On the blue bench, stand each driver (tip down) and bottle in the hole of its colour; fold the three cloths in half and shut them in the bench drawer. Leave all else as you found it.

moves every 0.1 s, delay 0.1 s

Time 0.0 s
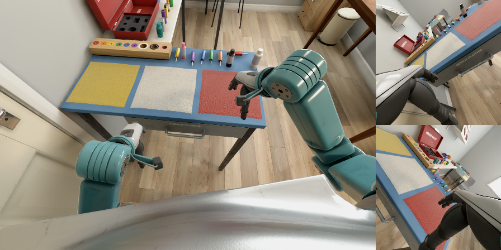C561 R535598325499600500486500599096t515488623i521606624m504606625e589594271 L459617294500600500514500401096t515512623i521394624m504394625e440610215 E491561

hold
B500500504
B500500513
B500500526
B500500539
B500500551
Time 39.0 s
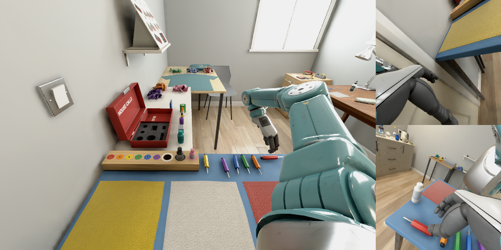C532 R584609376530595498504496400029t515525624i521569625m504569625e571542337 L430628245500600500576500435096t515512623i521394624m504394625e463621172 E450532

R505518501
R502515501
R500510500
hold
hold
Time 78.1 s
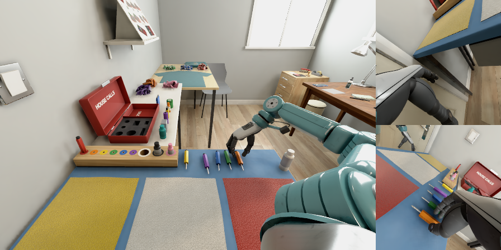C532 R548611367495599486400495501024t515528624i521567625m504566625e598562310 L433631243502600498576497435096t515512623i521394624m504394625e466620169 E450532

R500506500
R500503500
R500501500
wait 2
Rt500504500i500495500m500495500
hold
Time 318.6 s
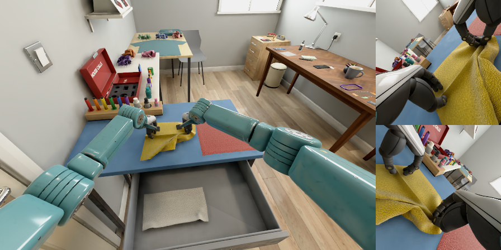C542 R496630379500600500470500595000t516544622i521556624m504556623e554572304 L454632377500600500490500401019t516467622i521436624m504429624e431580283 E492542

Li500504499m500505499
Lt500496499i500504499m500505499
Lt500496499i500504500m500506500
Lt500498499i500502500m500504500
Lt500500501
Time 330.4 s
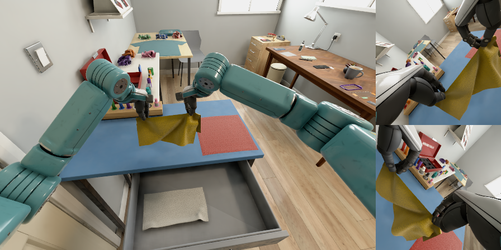C542 R498589365500600500470499595000t516544622i521556624m504556623e569557308 L456589359500600501495501400000t515458623i522445625m504446624e416575284 E492542

R505500466 L505500467
R506499459 L505498460
R502499487e507499499 L501498486
R496502529e485492505 L496502529
R493502550e471489507 L493502550
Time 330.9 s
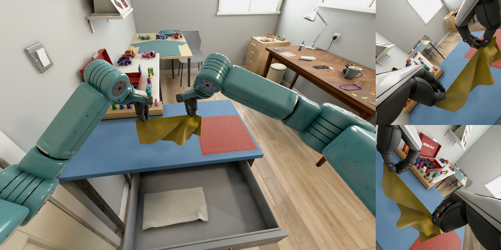C542 R499588361500600500470499595000t516544622i521556624m504556623e571558307 L457588355500600501495501400000t515458623i522445625m504446624e414576283 E492542

R497502523 L497502523
R502503485 L502503486
R503503477 L503503477
hold
hold
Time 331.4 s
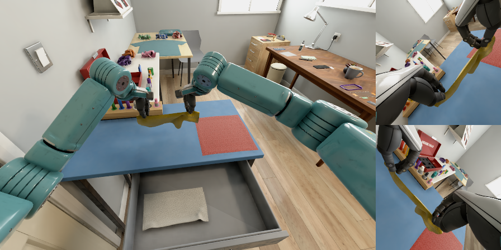C542 R498590366500600500470500595000t516544622i521556624m504556623e568557308 L456590360500600500495500400000t515458623i522445625m504446624e416575284 E492542

R500500501
hold
hold
hold
hold
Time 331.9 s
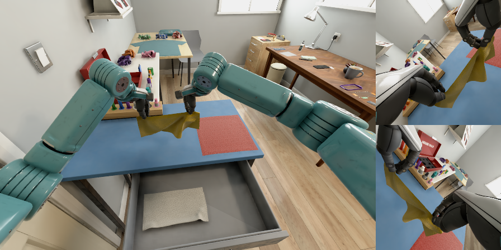C542 R498590366500600500470500595000t516544622i521556624m504556623e568557307 L456590360500600500495500400000t515458623i522445625m504446624e416575284 E492542

hold
R500500501 L500499500
L500499501
hold
hold
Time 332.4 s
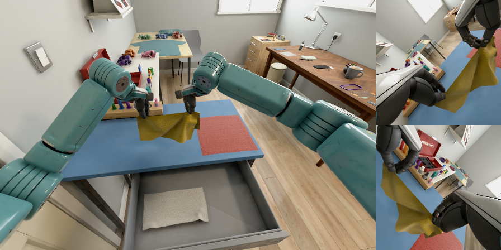C542 R498590366500600500470500595000t516544622i521556624m504556623e568557307 L456590360500600500495500400000t515458623i522445625m504446624e416574284 E492542

hold
hold
hold
hold
hold
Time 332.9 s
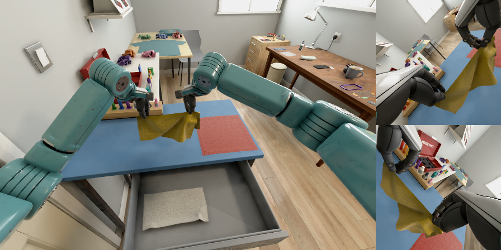C542 R498590366500600500470500595000t516544622i521556624m504556623e568557307 L456590361500600500495500400000t515458623i522445625m504446624e416574284 E492542

hold
hold
hold
hold
hold
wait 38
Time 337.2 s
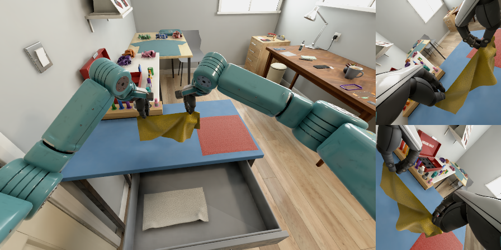C542 R498590366500600500470500595000t516544622i521556624m504556623e568557307 L456590361500600500495500400000t515458623i522445625m504446624e416574284 E492542

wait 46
R499501506 L499502505
R499503512 L498504512
R498505520 L497505520
R496507525 L497506525
R496507528 L496507528
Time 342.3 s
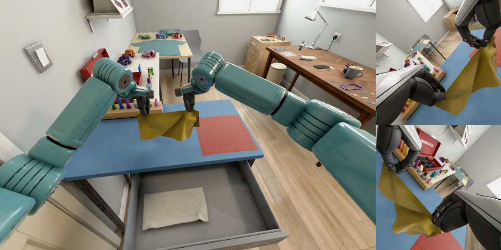C542 R498592372500600499470501595000t516544622i521556624m504556623e565557308 L455592367500600500495500400000t515458623i522445625m504446624e418573285 E492542

R496507527 L496508528
R497508522 L497508523
R498509516 L498509516
R499510508 L499510508
R499511501 L500511501
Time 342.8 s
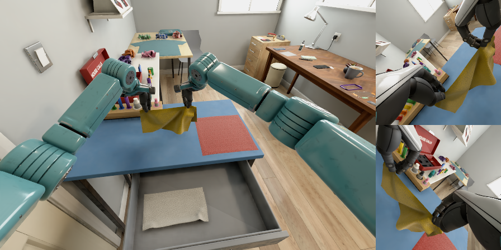C542 R496596384500600499470501595000t516544622i521556624m504556623e555555309 L454596378500600499495499400000t515458623i522445625m504446624e425566289 E492542

R500512495 L501512495
R501512491 L501511491
R502511488 L501511488
R503511486 L502511485
R502510485e515506498 L502510485
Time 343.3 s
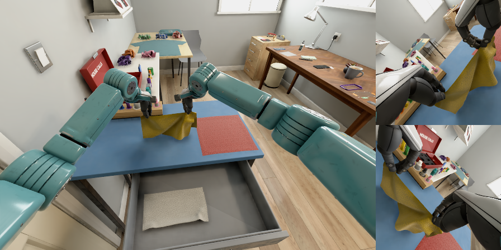C542 R496602380500600500470500595000t516544622i521556624m504556623e557560308 L454602374500600500495500400000t515458623i522445625m504446624e423571287 E492542

R502510485 L502510485
R502510485 L502511485
R503512485 L502512485e491511491
R502514485 L502513485
R502515485 L502514485
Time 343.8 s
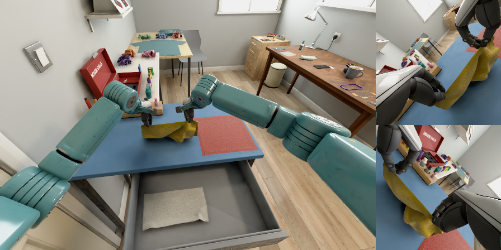C542 R498607372500600500470500595000t516544622i521556624m504556623e564563306 L455607366500600500495500400000t515458623i522445625m504446624e419579282 E492542

R502515486 L502516486
R502515487 L502516487
R502515487 L501515487
R502515487 L501515487
R502515487 L502515487
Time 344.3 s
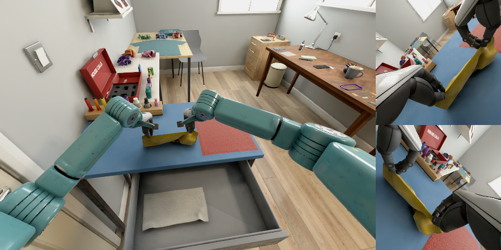C542 R499615364500600500470500595000t516544622i521556624m504556623e569569304 L456615359500600500495500400000t515458623i522445625m504446624e416586276 E492542

R501515488 L501515489
R501514490 L501514490
R501513491 L501513490
R502513491 L502513491
R502513491 L501513491
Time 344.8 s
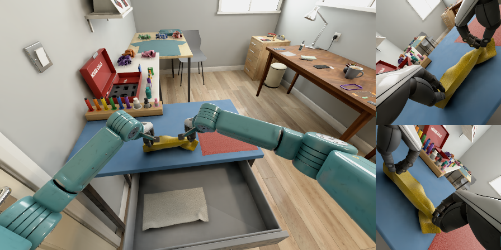C542 R499623359500600500470500595000t516544622i521556624m504556623e572573301 L457623353500600500495500400000t515458623i522445625m504446624e414591271 E492542

R501512492 L501512491
R500511491 L501511492
R501510492 L501510493
R502510493 L501510493
R501508494 L501508494
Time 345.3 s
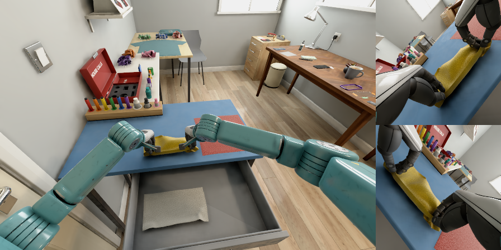C542 R500629354500600500470500595000t516544622i521556624m504556623e574578298 L458629348500600500495500400000t515458623i522445625m504446624e413595267 E492542

R501505496 L501505496
L500503498
R500502500
hold
L500501500
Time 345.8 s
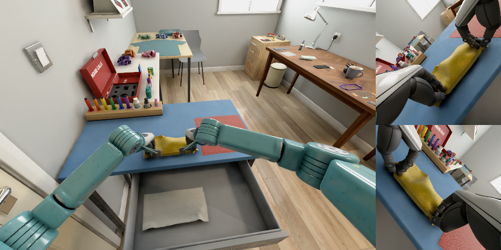C542 R500631353500600500470500595000t516544622i521556624m504556623e574578298 L458631347500600500495500400000t515458623i522445625m504446624e413596266 E492542

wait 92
Rt500504498i499494498m500501500
Rt499492501i500503500m500506501
Rt499484503i500510501m500510502
Rt500483503i500511501
Rt500489502i500508501
hold
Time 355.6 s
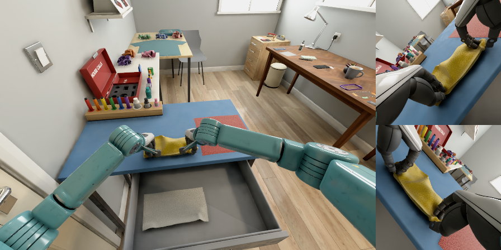C542 R500631353500600500470500595021t515529624i521565625m504565625e574578298 L458631347500600500495500400000t515458623i522445625m504446624e413596266 E492542

Rt500499500
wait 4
R500499500
R500496500
R500492500
R500488501e502492504
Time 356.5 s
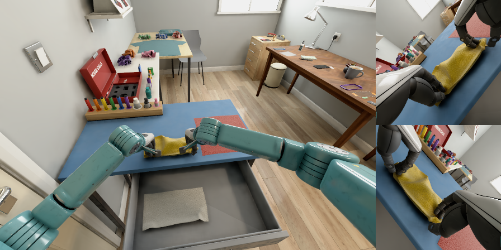C542 R500630353500600500470500595024t515527624i521567625m504566625e574578298 L458631347500600500495500400000t515458623i522445625m504446624e413596266 E492542

R500485502
R499483503
R499484503
R499490502
R500497501
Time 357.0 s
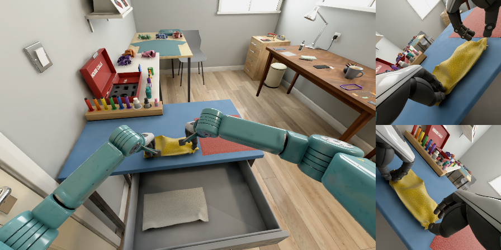C542 R500622354500600500470500595024t515527624i521567625m504566625e574574300 L458631347500600500495500400000t515458623i522445625m504446624e413596266 E492542

hold
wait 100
R502505498
R504509496
R504511495
R502510497t500501500i500499500
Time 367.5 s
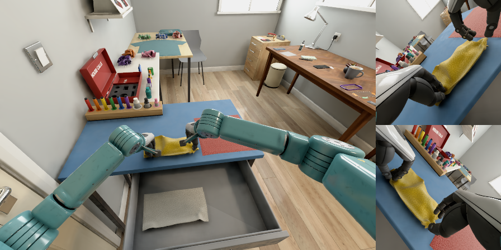C542 R501624353500600500470500595024t515527624i521567625m504566625e575575299 L458631347500600500495500400000t515458623i522445625m504446624e413596266 E492542

R501509499
R501508500
R500507500m500499500
R500507500
hold
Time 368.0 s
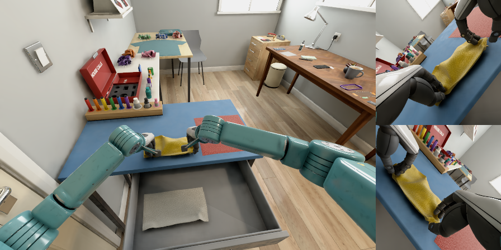C542 R501628353500600500470500595023t515528624i521566625m504566625e576577298 L458631347500600500495500400000t515458623i522445625m504446624e413596266 E492542

R500502500
hold
R500500500
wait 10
R499502501
R499505501t500503500i500497500m500498500
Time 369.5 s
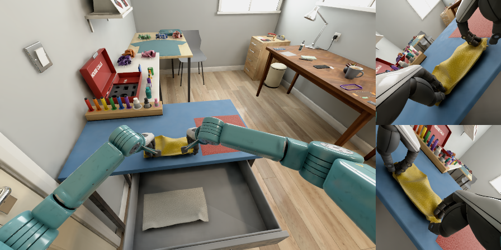C542 R501629353500600500470500595022t515528624i521566625m504565625e575578298 L458631347500600500495500400000t515458623i522445625m504446624e413596266 E492542

Rt500504499i500497499m500499499
Rt500502500i500498500m500498500
Rt500503499i500498499
Rt500507498i500495499m500498500
Rt499502500i500497500m500497500
Rt500503500i500498500m500499500
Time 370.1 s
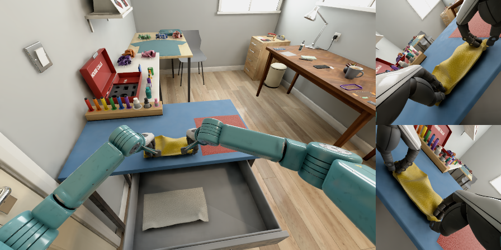C542 R501630353500600500470500595010t515535623i521560624m504562625e575578298 L458631347500600500495500400000t515458623i522445625m504446624e413596266 E492542

Rt501509498i500495499m500496499
Rt502516494i500490496m500494497
Rt501515495i500490497
Rm500496498
Rm501497499
